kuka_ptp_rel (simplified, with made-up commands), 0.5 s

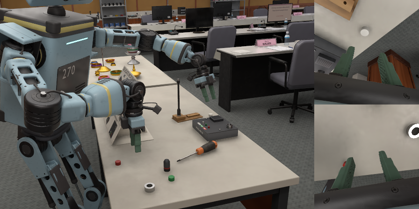R joints 78 44 -79 110 71 -89 29, 423 -199 107, 0 1 -100, 57 -82 -1, 47. L joints 96 49 -105 59 -73 49 -28, 620 420 95, 32 -20 -92, 53 85 1, 46. Torso joints 493. Base. Camera 785 -1141 608, -27 91 -33, 96 27 -4

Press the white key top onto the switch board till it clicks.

R: PTP_REL {A1 0.00, A2 -0.01, A3 0.01, A4 -0.07, A5 0.01, A6 0.01, A7 -0.06}
L: PTP_REL {A1 -2.04, A2 -1.13, A3 0.30, A4 -1.46, A5 0.20, A6 -1.49, A7 -0.65}
SET_base({forward -0.2, left 0.2, turn_left 0.00})
